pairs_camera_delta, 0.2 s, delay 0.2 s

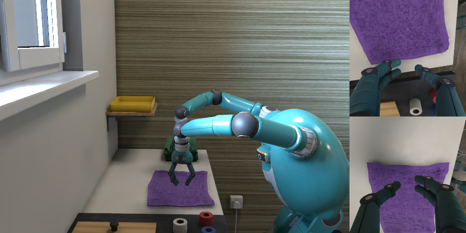R 33 207 1839, -1 98 21, 100 0 1, 28, tips 0 -24 146, 12 22 147, -12 22 147. L 30 283 1479, -1 97 22, 97 6 -23, 28, tips 0 24 146, 12 -22 147, -12 -22 146. Base. Camera 702, 1 -98 -21

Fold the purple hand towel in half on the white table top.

R: position x=-50 y=+19 z=+16 rotation rx=+0.0 ry=+0.1 rz=+0.4 grip=-1 thumb thumb_x=+0 thumb_y=+1 thumb_z=+0 index index_x=+0 index_y=+0 index_z=+0 middle middle_x=+0 middle_y=+1 middle_z=+0 | L: position x=-53 y=+19 z=+14 rotation rx=+0.1 ry=-5.6 rz=-1.0 grip=-1 thumb thumb_x=+0 thumb_y=+0 thumb_z=+0 index index_x=+0 index_y=-1 index_z=+0 middle middle_x=+0 middle_y=-1 middle_z=+0 | base forward=+0 left=+0 turn_left=+0.0
